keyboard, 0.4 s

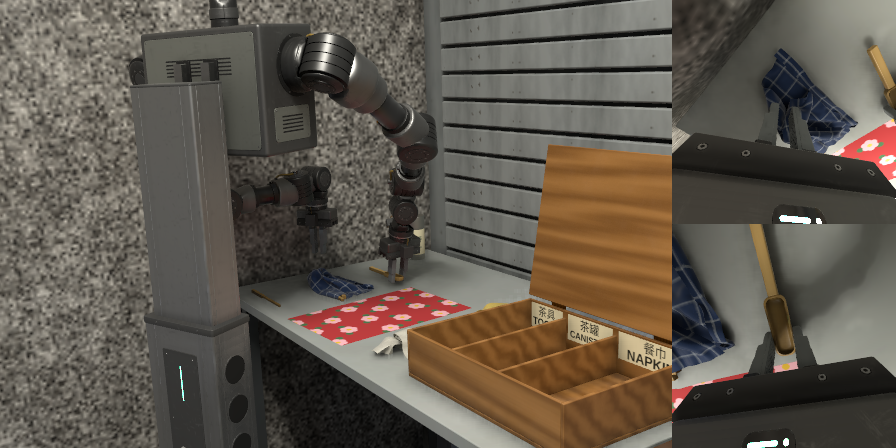R 139 616 2141, -11 98 18, 87 0 50, 25. L -79 540 2216, 0 100 0, 90 0 -44, 16. Base. Camera 639, -1 21 98, 100 6 0

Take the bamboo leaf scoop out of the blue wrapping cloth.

R> f4 x9
